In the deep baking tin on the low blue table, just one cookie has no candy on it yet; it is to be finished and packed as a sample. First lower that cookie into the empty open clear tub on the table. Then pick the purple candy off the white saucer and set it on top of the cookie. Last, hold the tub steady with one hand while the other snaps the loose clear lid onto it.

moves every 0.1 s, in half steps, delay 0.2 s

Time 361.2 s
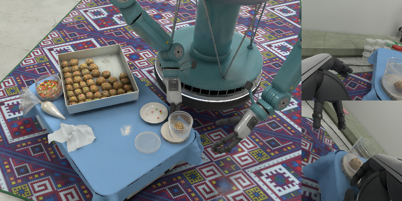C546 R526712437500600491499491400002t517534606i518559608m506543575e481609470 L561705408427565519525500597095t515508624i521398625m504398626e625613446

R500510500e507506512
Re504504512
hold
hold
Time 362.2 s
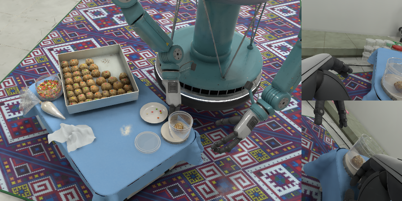C546 R525714437500600491499491400002t517534606i518559608m506543575e482610472 L560705408427565519525500597095t515508624i521398625m504398626e625613446

R484500499
R483500500
R481500501
R481500501
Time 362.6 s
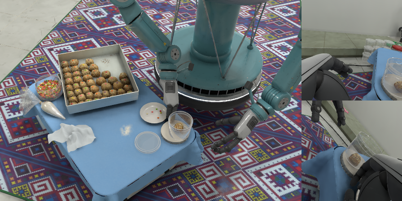C546 R523714437500600491499491400002t517534606i518559608m506543575e480610472 L560705408427565519525500597095t515508624i521398625m504398626e625613446

R478500501
R480500500
R480500500
R483500500
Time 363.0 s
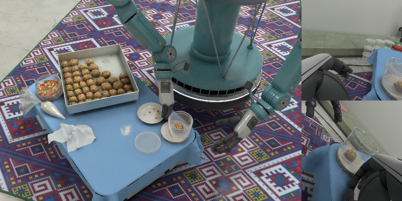C546 R518714437500600491499491400002t517534606i518559608m506543575e477609473 L560705408427565519525500597095t515508624i521398625m504398626e625613446

R483500500
R486500501
R487500499
R492500499
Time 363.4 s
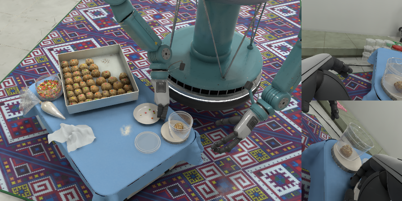C546 R515714437500600491499491400002t517534606i518559608m506543575e474608473 L560705408427565519525500597095t515508624i521398625m504398626e625613446

R494500499
R497500500500504500500
R500498497500508500500
R504496495503512500500e507500492
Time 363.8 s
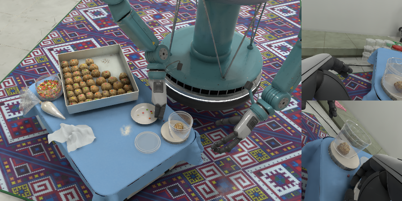C546 R513714437500600491498491400002t517534606i518559608m506543575e474608473 L560705408427565519525500597095t515508624i521398625m504398626e625613446

R504494492503516500500
R506492488503522500500
R507492490504526499500
R506494488504530499500
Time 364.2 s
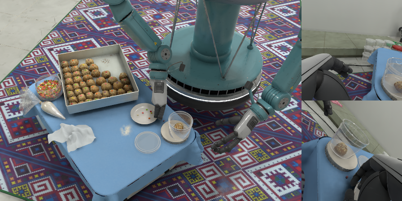C546 R513713435499600492488492401002t517534606i518559608m506543575e475608473 L561705408427565519525500597095t515508624i521398625m504398626e625613446

R503494488504532499500
R503496488504534499500
R503496488504536499500e524506492
R502498489504534502500
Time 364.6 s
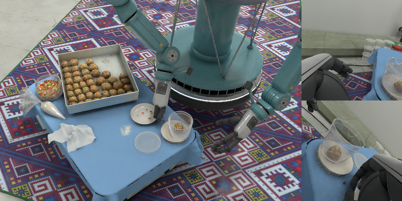C546 R515711433498600496467496406002t517534606i518559608m506543575e479609473 L560705408427565519525500597095t515508624i521398625m504398626e625613446

R499498488504532502500
R499498491503528500500
R498498494503524500500
R498500497503516500500
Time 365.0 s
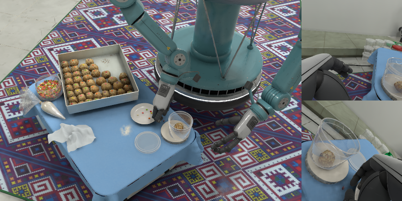C546 R515711431498600500445498417002t517534606i518559608m506543575e484611471 L560705408427565519525500597095t515508624i521398625m504398626e625613446

R500500497502510499500
hold
R502500499500502500500
hold
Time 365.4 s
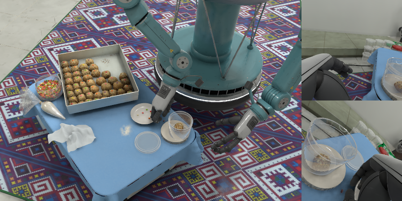C546 R515711430498600501436500423002t517534606i518559608m506543575e486611471 L561705408427565519525500597095t515508624i521398625m504398626e625613446

R500500500
hold
R494504499
R490506497
R489508495
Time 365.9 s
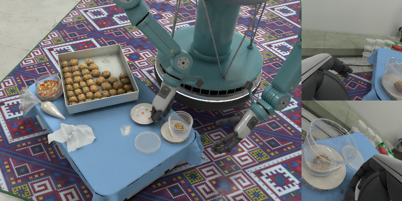C546 R515711430498600501435500424002t517534606i518559608m506543575e486611471 L561705408427565519525500597095t515508624i521398625m504398626e625613446

R489510495
R492512496
R495510496
R501506494
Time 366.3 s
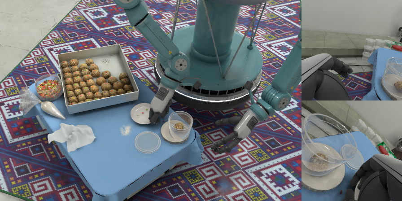C546 R512713429498600501435500424002t517534606i518559608m506543575e487611471 L560705408427565519525500597095t515508624i521398625m504398626e625613446

R504504495
R506502495
R505500496
R505500496
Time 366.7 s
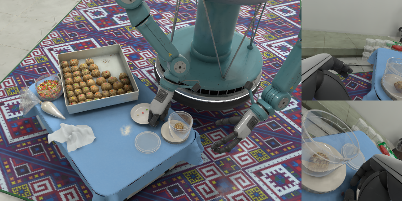C546 R513714428498600501435500424002t517534606i518559608m506543575e489611471 L560705408427565519525500597095t515508624i521398625m504398626e625613446

R505500496
R506500495
R505500496
R503498498
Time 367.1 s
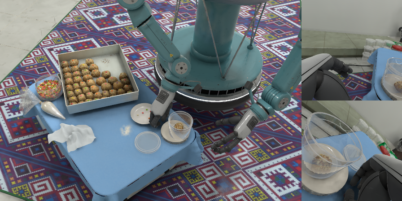C546 R514714428498600501436500424002t517534606i518559608m506543575e490611470 L560705408427565519525500597095t515508624i521398625m504398626e625613446

R502496499
R500494500
R502490503
R504488509
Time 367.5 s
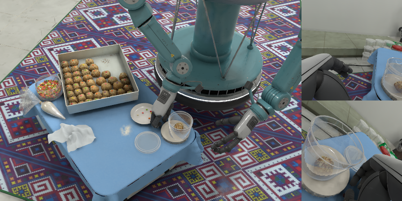C546 R514714427498600502436500424002t517534606i518559608m506543575e490611470 L560705408427565519525500597095t515508624i521398625m504398626e625613446

R505488514
R505492514e493498500
R507496510
R504498505
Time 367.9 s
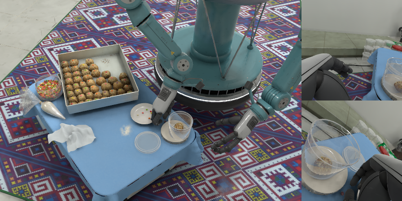C546 R515711429498600501435500424002t517534606i518559608m506543575e487611471 L561705408427565519525500597095t515508624i521398625m504398626e625613446

R502500503
hold
hold
R500500500500504500500
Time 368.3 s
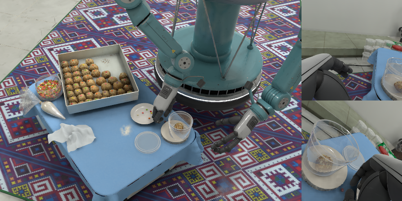C546 R516711430498600501435500424002t517534606i518559608m506543575e487611471 L560705408427565519525500597095t515508624i521398625m504398626e625613446

R502502499500510500500
R504504499500516500500
R504506499500520500500
R503506498500522500500
R503504498501522502500
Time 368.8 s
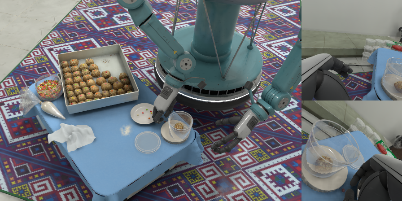C546 R516711430498600502429500429002t517534606i518559608m506543575e491611471 L560705408427565519525500597095t515508624i521398625m504398626e625613446

R503504498501518502500
R503504500500512500500
R502504499
R500506500500502500500
